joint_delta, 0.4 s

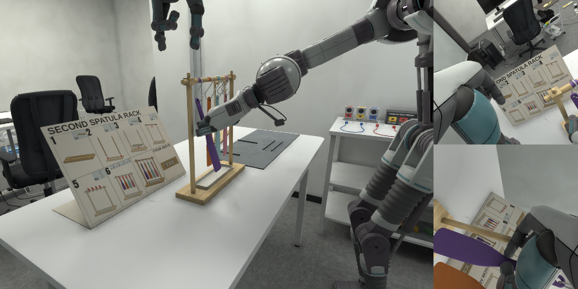R joints 74 -13 -93 75 2 -82 14, 669 364 222, 70 -50 -51, 53 84 -11, 2, tips 24 42 134, 27 72 136, 9 56 79. L joints 99 79 -78 98 85 -63 9, 678 520 472, 0 0 -100, -98 19 0, 46, tips 21 -13 153, 22 -103 155, 8 -54 93. Torso joints 552. Base. Camera 420 1089 420, 27 -91 -30, -96 -28 -1

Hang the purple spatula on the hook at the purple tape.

R494500497495478502499498t501509495i501492496m500500501 L499500500500500500500501t500500500i500500500m500499499 B500500500
